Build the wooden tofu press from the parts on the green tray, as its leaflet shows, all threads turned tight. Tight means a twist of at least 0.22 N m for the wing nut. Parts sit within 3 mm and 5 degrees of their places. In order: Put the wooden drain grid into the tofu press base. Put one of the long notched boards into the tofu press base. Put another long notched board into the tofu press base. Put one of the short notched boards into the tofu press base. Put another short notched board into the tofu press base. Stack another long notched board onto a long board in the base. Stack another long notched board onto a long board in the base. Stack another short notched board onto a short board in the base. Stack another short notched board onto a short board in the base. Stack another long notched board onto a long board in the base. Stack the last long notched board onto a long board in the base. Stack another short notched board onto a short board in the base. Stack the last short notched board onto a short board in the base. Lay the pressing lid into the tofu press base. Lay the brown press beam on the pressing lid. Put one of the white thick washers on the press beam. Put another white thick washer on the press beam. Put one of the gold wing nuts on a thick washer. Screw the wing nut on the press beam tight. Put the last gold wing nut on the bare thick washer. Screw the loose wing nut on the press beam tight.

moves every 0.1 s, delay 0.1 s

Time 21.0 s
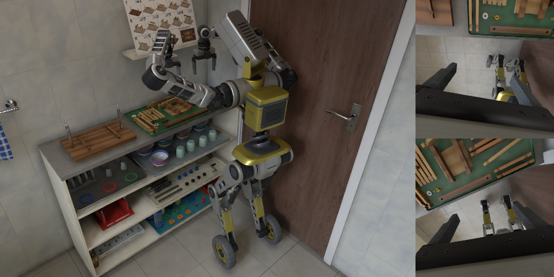C533 R496661665500600500587500549110e566618679 L451652608500600500587500549110e448617539

hold
B496500500
B485500500
B471500500
B457500500
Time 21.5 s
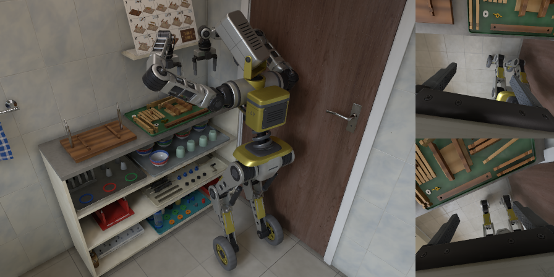C533 R498661662500600499587500549110e567618676 L453652605500600500587500549110e450617537

B447500500
B442500500
B440500501
B442500501
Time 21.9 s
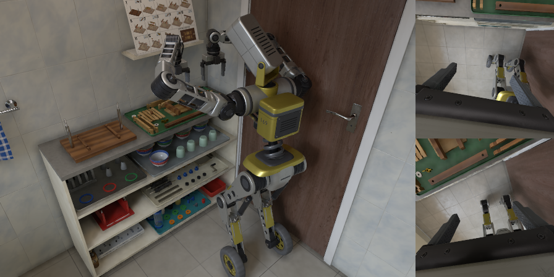C533 R510661641500600500587500549110e578618658 L464652585500600500587500549110e460617518

B449500500
B459500500
B471500500
B485500500
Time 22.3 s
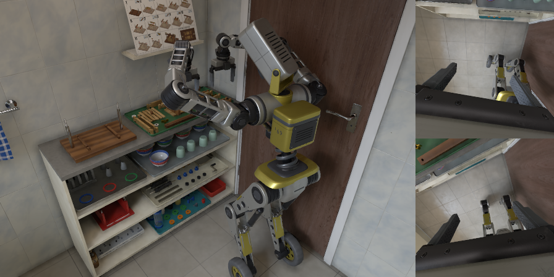C533 R520661623500600500587500550110e589618638 L475652566500600500587500550110e471617498

B496500503
B501500511
B501500521
B500500532
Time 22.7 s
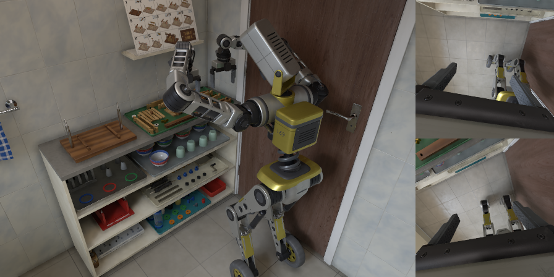C533 R519661620500600500586500551110e590618635 L475652563500600500586500551110e474617494

L500500498 B500500542
R499500499 B500500551
B499500559
B499500566
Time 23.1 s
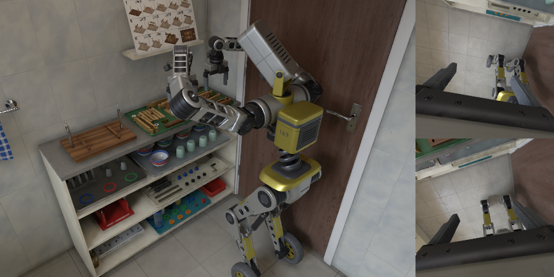C533 R511661612500600500580500561110e578618635 L474652550500600500579500561110e480617481

B500500572
B500500576
L500500500 B500500578
R500500499 B500500579
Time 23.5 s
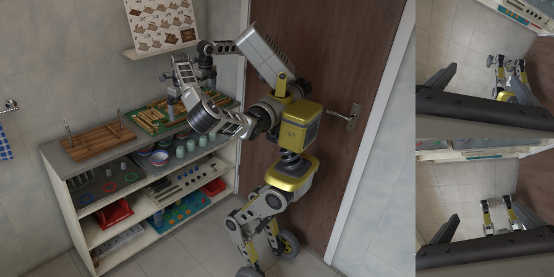C533 R496661592500600500562500578110e559618631 L475652523500600500562500578110e496617460

B500500579
B500500578
B500500574
B500500569
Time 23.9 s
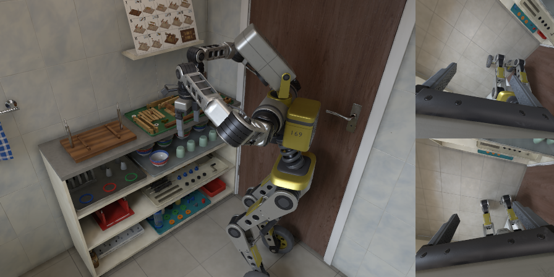C533 R488661573500600500545500589110e538618623 L482652501500600500545500589110e518617441

B500500563
R500500501 B500500556
B500500548
B500500538
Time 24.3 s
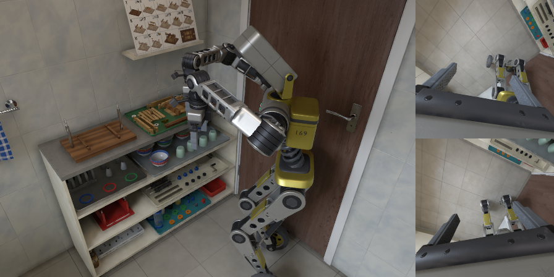C533 R483661552500600500525500597110e523618612 L493652480500600500525500597110e539617431

B500500528
R500500501 L499500501 B500500518
B501500507
R500500501 B510500501
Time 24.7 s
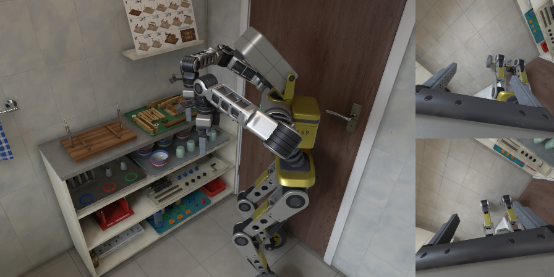C533 R483661544500600500518500598110e517618607 L498652473500600500517500598110e549617427

B524500499
B539500500
B547500500
B547500500
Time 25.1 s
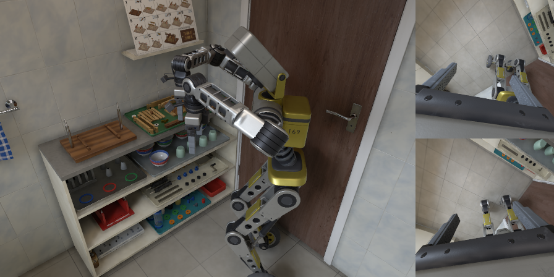C533 R474661546500600500518500598110e508618609 L489652475500600500518500598110e540617429

B537500500
B521500500
hold
hold
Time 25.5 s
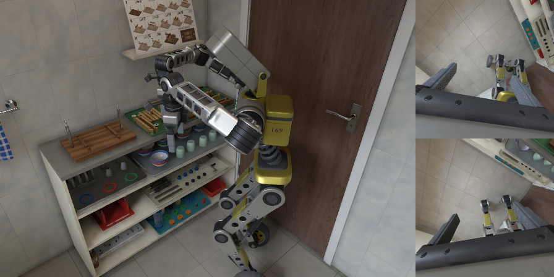C533 R457661549501600500518500598110e492618611 L472653478500600500518500598110e524617432

hold
hold
hold
hold
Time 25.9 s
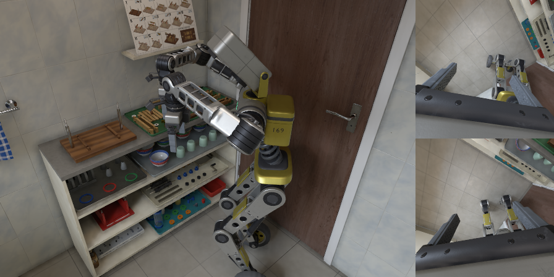C533 R458661549500600500518500598110e493618611 L473652478500600500518500598110e525617432

L500499500
R500495500e500495500 L500495500e500495500
R500487500e500487500 L500487500e500487500
R500480500e500480500 L500480500e500480500
R500478500e500478500 L500478500e500478500
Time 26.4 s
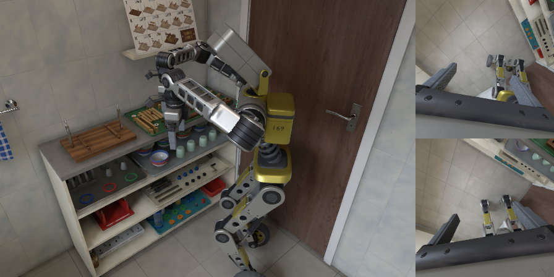C533 R458657549500600500518500598110e493616611 L473648478500600500518500598110e524614432

R500482500e500481500 L500482500e500481499
R500489500e500488500 L500489500e500488499
hold
L500500500
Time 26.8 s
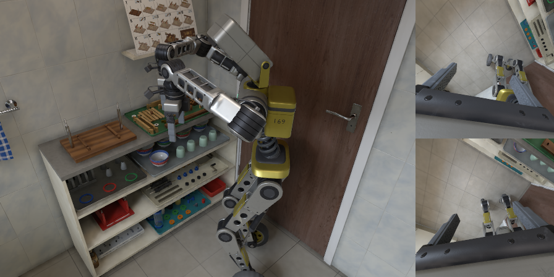C533 R458651549500600500518500598110e493608611 L473642478500600500518500598110e524607432

hold
hold
R504505507500500500460
R509511515500500500460
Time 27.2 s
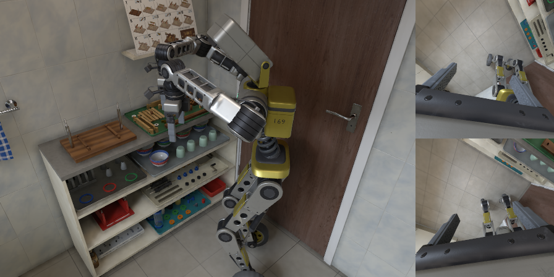C533 R459651549500600500518500598110e493608611 L473642478500600500518500598110e524607432

R513519525500500500460
R517525532500500500460
R519529537500500500465
R521530540e514511545
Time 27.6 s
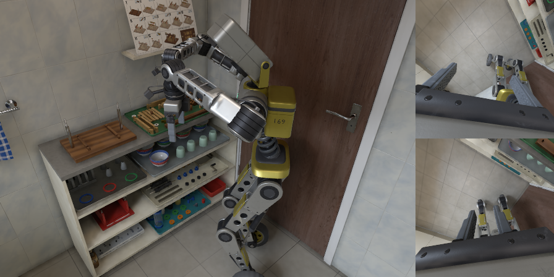C533 R465660561500600500518500598030e494611624 L473642478500600500518500598110e524607432

R522531541
R522531541
R521532541
R521532541
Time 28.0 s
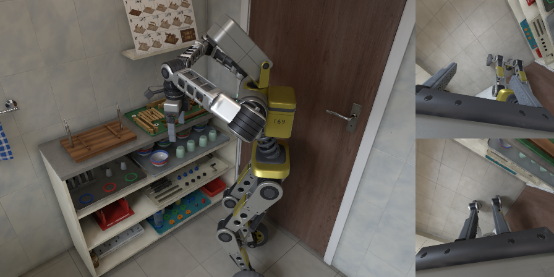C533 R473672577500600500518500598030e500617643 L473642478500600500518500598110e524607432

R522532540
R522532539e530518534
R522533539e533518531
R522534537e535522530
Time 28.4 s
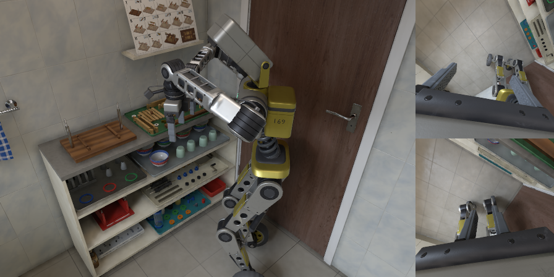C533 R483688596500600500518500598030e512626660 L473642478500600500518500598110e524607432

R523536535e536523526
R524538533e537522522
R524539531e538522519
R524540530
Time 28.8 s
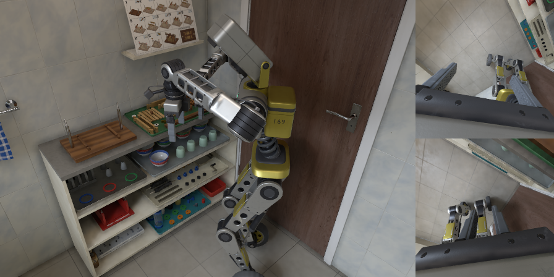C533 R493704611500600500518500598030e528635672 L473642478500600500518500598110e524607432

R524542527
R525543525
R525544522
R525545520
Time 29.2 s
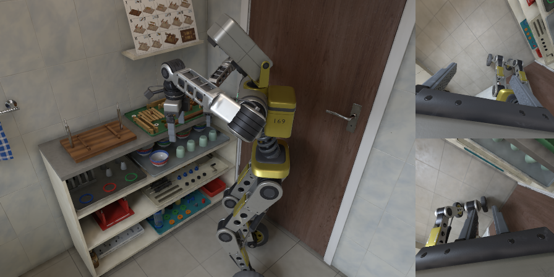C533 R504723623500600500518500598030e544645677 L473642478500600500518500598110e524606432

R526546517
R526547515
R526547512e510513499
R525548510e505515499
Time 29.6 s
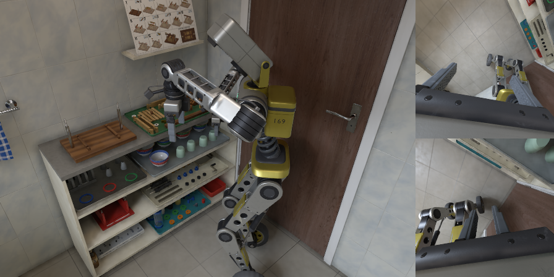C533 R513741629500600500518500598030e553650678 L473642478500600500518500598110e524606432

R525548507e499517498
R525549504
R524549502
R524549501e490526494
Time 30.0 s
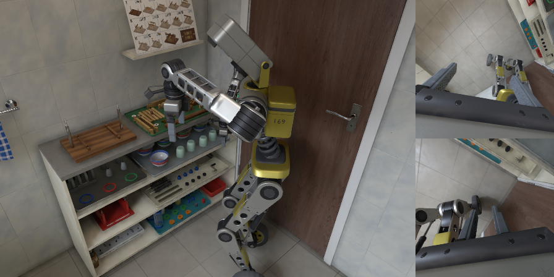C533 R525762633500600500518500598030e553657677 L473642478500600500518500598110e524607432

R525549499e492531491
R525549498e492533489
R524549498e493534486
R524549498e496535484
